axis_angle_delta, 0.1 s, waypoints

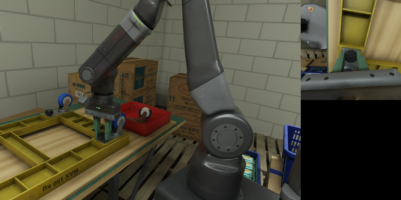R 408 145 80, 0 0 -100, 91 42 0, 29. Base. Camera -125 479 413, 66 -69 -30, -70 -71 8

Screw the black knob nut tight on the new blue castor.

position: 0.0 0.0 -0.1; rotation: 0.00 0.00 -1.00 26.5; gripper: 0.0
base: 0.0 0.0 0.0
